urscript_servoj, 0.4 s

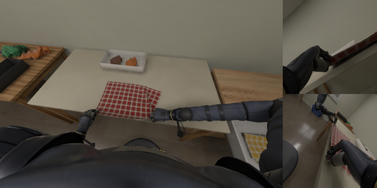R joints 71 45 -125 116 32 -7 18, 318 -54 824, 4 22 -98, 6 97 22, 0, tips 9 52 119, 23 48 123, 3 62 128, -13 50 122, -27 52 110. L joints -17 66 -64 95 -105 -80 155, 313 358 824, 84 -10 -53, -52 6 -85, 0, tips 15 -51 120, 22 -56 125, 4 -54 124, -12 -51 122, -28 -53 109. Torso joints 765. Base. Head 8 58. Camera 119 10 1462, 53 7 -85, 14 -99 0
servoj([1.2385, 0.7920, -2.1872, 2.0316, 0.5656, -0.1201, 0.3080]) # right
rq_move(255) # right
set_thumb([0.009, 0.052, 0.119]) # right
set_index([0.023, 0.048, 0.123]) # right
set_middle([0.003, 0.062, 0.128]) # right
set_ring([-0.013, 0.050, 0.122]) # right
set_little([-0.027, 0.052, 0.110]) # right
servoj([-0.2913, 1.1487, -1.1097, 1.6553, -1.8240, -1.4000, 2.7108]) # left
rq_move(255) # left
set_thumb([0.015, -0.051, 0.120]) # left
set_index([0.022, -0.056, 0.125]) # left
set_middle([0.004, -0.054, 0.124]) # left
set_ring([-0.012, -0.051, 0.122]) # left
set_little([-0.028, -0.053, 0.109]) # left
set_torso([0.765])
set_base([0.000, 0.000, 0.0000])
set_head([0.1400, 1.0116])

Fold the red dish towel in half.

servoj([1.5066, 0.5688, -2.4784, 1.9784, 0.6561, 0.0291, 0.3176]) # right
set_thumb([0.019, 0.076, 0.104]) # right
set_index([0.019, 0.036, 0.116]) # right
set_middle([0.005, 0.044, 0.120]) # right
set_little([-0.028, 0.052, 0.110]) # right
servoj([-0.2821, 1.0972, -1.1088, 1.5786, -1.8790, -1.4668, 2.7432]) # left
set_thumb([0.020, -0.077, 0.104]) # left
set_index([0.019, -0.036, 0.116]) # left
set_middle([0.005, -0.045, 0.120]) # left
set_ring([-0.012, -0.052, 0.122]) # left
set_base([0.000, 0.000, 0.0003])
set_head([0.1400, 1.0106])
